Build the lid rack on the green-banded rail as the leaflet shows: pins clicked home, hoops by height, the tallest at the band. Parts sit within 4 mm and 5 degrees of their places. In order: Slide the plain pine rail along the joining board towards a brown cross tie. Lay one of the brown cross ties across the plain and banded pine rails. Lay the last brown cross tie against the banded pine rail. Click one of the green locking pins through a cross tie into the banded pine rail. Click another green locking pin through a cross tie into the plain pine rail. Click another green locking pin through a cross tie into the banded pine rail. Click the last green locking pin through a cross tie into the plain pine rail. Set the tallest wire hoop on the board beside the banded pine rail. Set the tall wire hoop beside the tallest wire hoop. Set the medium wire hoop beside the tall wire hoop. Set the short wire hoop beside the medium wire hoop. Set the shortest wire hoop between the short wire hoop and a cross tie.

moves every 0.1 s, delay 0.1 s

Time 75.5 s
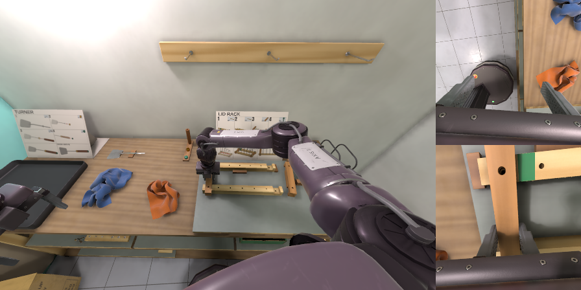C544 R489667355500600505600500499032e553570328 L392600274500600500516500599110e382519202

hold
hold
R501499497502500500500
R501499495503499500500
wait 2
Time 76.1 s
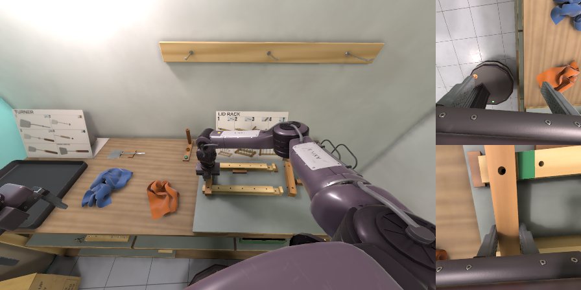C544 R489667354500600508600500500032e554570328 L392600274500600500516500599110e382519202

R501501501
R501501503
R501501503499500500500
R501501502497500500500
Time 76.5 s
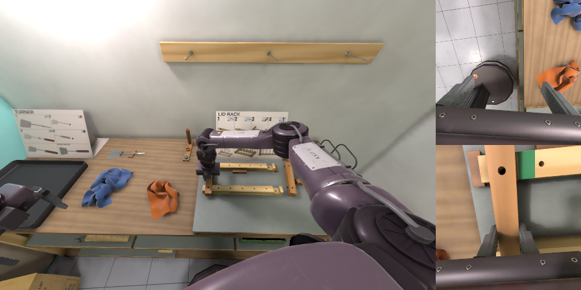C544 R489667354500600506600500500032e554570328 L392600274500600500516500599110e381519202

R501501500
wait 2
R502504499498499500500
R502506499496499500500
R502509499496499500500
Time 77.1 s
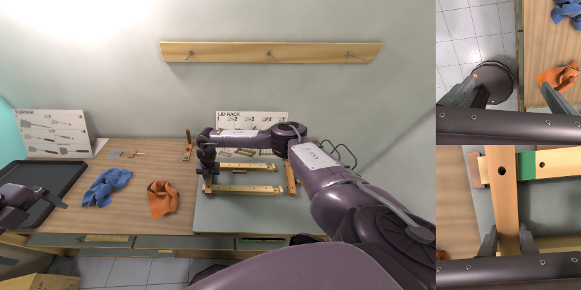C544 R488667355500600505600500500032e553571328 L392600275500600500516500599110e381519202

R502509499497500500519
R501504499499500500500
hold
hold
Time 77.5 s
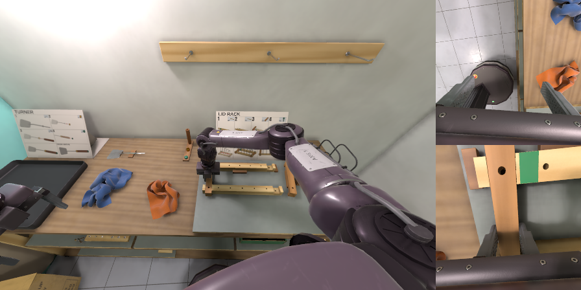C544 R489670355500600499600500500032e551572327 L392600274500600500516500599110e382519202

R501499499
hold
hold
hold
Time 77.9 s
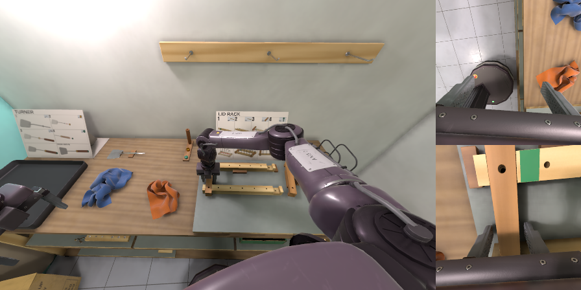C544 R489670354500600500600500500051e551572327 L392600274500600500516500599110e382519202

R501488500
R503476499
R514472499
R527474500500501500540e525484502
